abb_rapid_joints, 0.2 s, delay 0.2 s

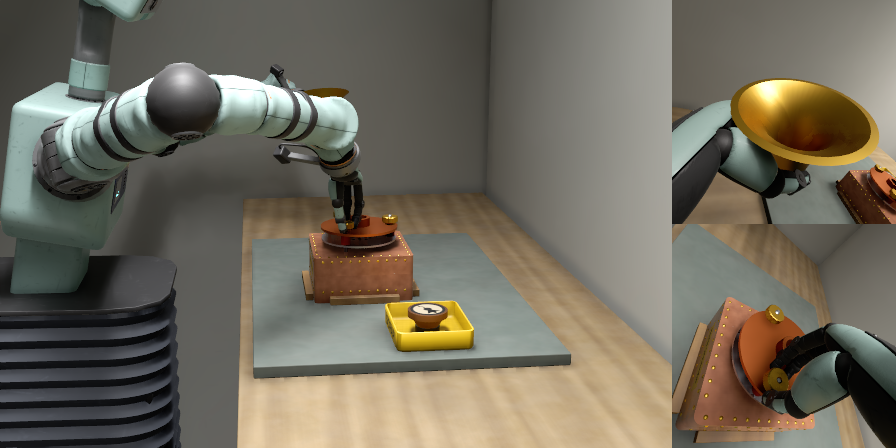R joints 114 82 -99 115 -77 46 154, 493 -168 981, -1 0 -100, 49 87 0, 19, tips 11 24 104, 21 56 105, 5 55 105. L joints 17 75 13 106 140 -57 50, 498 303 1078, 0 -95 -31, -100 0 0, 27, tips 13 -19 104, 20 -58 105, 5 -60 105. Torso joints 186. Base. Camera 349 -1661 1363, 8 97 -25, 100 -9 -1
T_ROB_R: MoveAbsJ [113.6,81.6,-99.4,114.7,-77.1,46.3,154.2], vmax, fine, tool0;
T_ROB_R: g_MoveTo 19.0;
T_ROB_R: Set_thumb [11.1,23.9,104.3];
T_ROB_R: Set_index [20.8,55.5,105.4];
T_ROB_R: Set_middle [4.9,55.5,105.2];
T_ROB_L: MoveAbsJ [16.9,74.6,13.5,106.0,140.2,-56.8,50.2], vmax, fine, tool0;
T_ROB_L: g_MoveTo 27.4;
T_ROB_L: Set_thumb [12.9,-18.9,104.3];
T_ROB_L: Set_index [19.8,-58.2,105.5];
T_ROB_L: Set_middle [5.2,-59.7,104.9];
Set_torso [186.4];
Set_base [0.0,0.0,0.0];

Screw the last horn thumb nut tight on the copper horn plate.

T_ROB_R: MoveAbsJ [114.1,82.1,-99.8,115.8,-78.5,45.5,156.7], vmax, fine, tool0;
T_ROB_R: g_MoveTo 4.1;
T_ROB_R: Set_thumb [15.5,35.6,101.4];
T_ROB_R: Set_index [19.5,48.5,103.4];
T_ROB_R: Set_middle [4.9,49.3,103.1];
T_ROB_L: MoveAbsJ [16.7,74.7,13.7,106.2,140.3,-56.8,50.3], vmax, fine, tool0;
T_ROB_L: g_MoveTo 12.9;
T_ROB_L: Set_thumb [13.6,-31.1,101.4];
T_ROB_L: Set_index [20.0,-52.2,103.7];
T_ROB_L: Set_middle [5.6,-53.1,102.9];
